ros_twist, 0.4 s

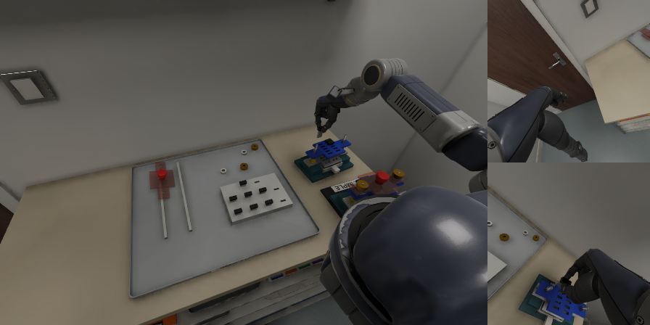R 443 -582 193, 0 1 -100, 98 -19 0, 0, tips 15 37 124, 16 58 125, 6 45 63, -10 43 56, -22 42 51. L 368 451 346, 0 0 -100, -100 0 0, 96, tips 15 12 123, 21 -106 124, 4 -106 125, -13 -107 122, -28 -104 102. Base. Head -34 44. Camera 100 -47 603, 59 -41 -70, -57 -83 0

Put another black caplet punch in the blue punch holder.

right_twist: {linear: {x: -0.037, y: -0.161, z: -0.090}, angular: {x: 0.00, y: 0.01, z: 0.05}}
right_gripper: {position: 0.000}
right_thumb: {thumb_x: 0.000, thumb_y: 0.000, thumb_z: 0.000}
right_index: {index_x: 0.000, index_y: 0.000, index_z: 0.000}
right_middle: {middle_x: 0.000, middle_y: 0.000, middle_z: 0.000}
right_ring: {ring_x: 0.000, ring_y: 0.000, ring_z: 0.000}
right_little: {little_x: 0.000, little_y: 0.000, little_z: 0.000}
left_twist: {linear: {x: 0.000, y: -0.001, z: 0.000}, angular: {x: 0.00, y: 0.00, z: 0.00}}
left_gripper: {position: 0.096}
left_thumb: {thumb_x: 0.000, thumb_y: 0.000, thumb_z: 0.000}
left_index: {index_x: 0.000, index_y: 0.000, index_z: 0.000}
left_middle: {middle_x: 0.000, middle_y: 0.000, middle_z: 0.000}
left_ring: {ring_x: 0.000, ring_y: 0.000, ring_z: 0.000}
left_little: {little_x: 0.000, little_y: 0.000, little_z: 0.000}
cmd_vel: {linear: {x: 0.000, y: 0.000}, angular: {z: 0.000}}
head: {pan: 0.00, tilt: 0.00}
